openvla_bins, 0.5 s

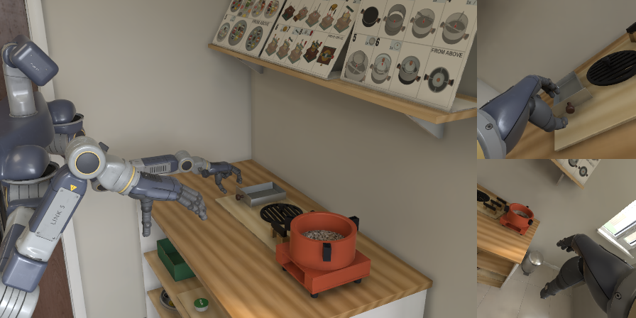R -136 128 1073, 22 86 47, 91 -35 21, 96, tips 15 -12 123, 21 106 124, 4 106 125, -13 107 122, -28 104 102. L -27 106 2059, 39 76 52, -79 57 -23, 54, tips 15 -12 124, 24 -81 125, 6 -81 125, -10 -40 66, -22 -39 60. Base. Camera 929, -1 -93 -36

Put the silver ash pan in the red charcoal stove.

128 128 128 128 128 128 255 128 128 128 128 128 128 128 128 128 128 128 128 128 128 128 138 127 133 128 131 129 143 128 128 128 128 128 128 128 128 128 128 128 128 128 128 128 128 128 128
